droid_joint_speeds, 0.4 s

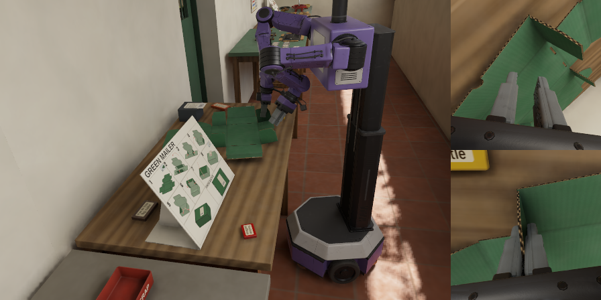R joints 109 34 35 128 -103 -56 116, 365 -161 49, 16 -1 -99, 2 100 -1, 7. L joints 93 -2 53 123 -95 -111 113, 328 13 82, 60 16 -78, 65 47 59, 24. Torso joints 818. Base. Camera 516 1535 781, 3 -88 -48, -100 1 -8

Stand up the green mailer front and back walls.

[-0.09, -0.05, 0.17, -0.49, 1.26, -0.22, -1.00, 1.00, -0.04, -0.31, -0.24, -0.01, -0.18, -0.24, -0.07, 0.74, 0.001, 0.000, 0.000, 0.000]
